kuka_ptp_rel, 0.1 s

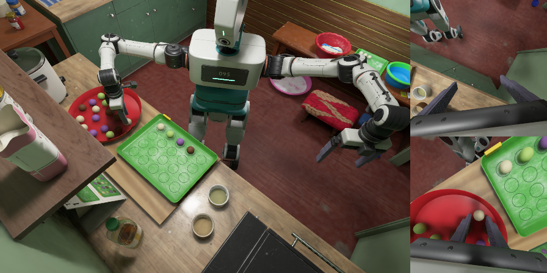R joints 91 99 -77 122 -83 102 -83, 298 -448 89, 0 0 -100, 95 30 0, 43. L joints 139 45 -131 59 119 -105 5, 499 441 271, 0 0 -100, 0 100 0, 128. Torso joints 366. Base. Camera 918 -14 989, -53 -4 -85, -12 99 4

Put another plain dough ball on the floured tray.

R: PTP_REL {A1 -1.32, A2 0.43, A3 -1.21, A4 0.57, A5 -1.11, A6 -2.29, A7 -0.08}
